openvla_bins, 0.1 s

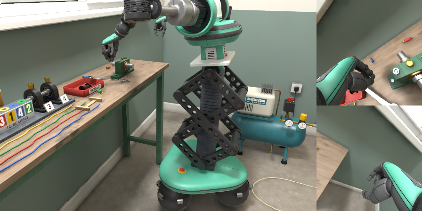R 11 -490 1771, -6 90 43, -85 -27 45, 17, tips 15 24 125, 15 69 125, 6 44 75, -10 40 66, -21 39 60. L -244 -242 1323, -4 93 36, 97 12 -20, 0, tips 15 -42 124, 24 -51 125, 7 -51 125, -10 -41 60, -21 -40 55. Base. Camera 1227, 1 -92 -40

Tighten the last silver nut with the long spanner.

128 128 128 128 128 128 44 128 128 128 128 128 128 128 128 128 128 128 128 128 128 128 128 133 125 127 143 136 1 128 128 128 128 128 128 128 128 128 128 128 128 128 128 128 128 128 128
